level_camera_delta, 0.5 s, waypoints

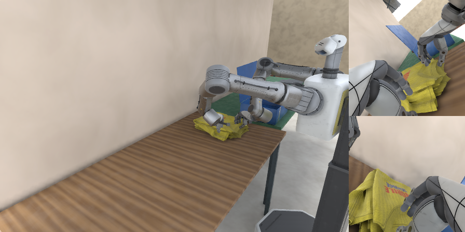R 428 633 1428, -20 89 42, -38 -46 80, 27, tips 15 29 135, 25 73 135, 6 72 135, -12 72 132. L 276 609 1322, 15 91 40, -31 42 -85, 30, tips 15 -28 134, 25 -74 135, 6 -74 136, -12 -74 131. Base. Camera 741, -1 36 93, 100 2 0

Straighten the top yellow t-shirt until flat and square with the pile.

R473521489504505502500i499500499m500500500 L500500500500500500500t500501500m500500500 B500500500
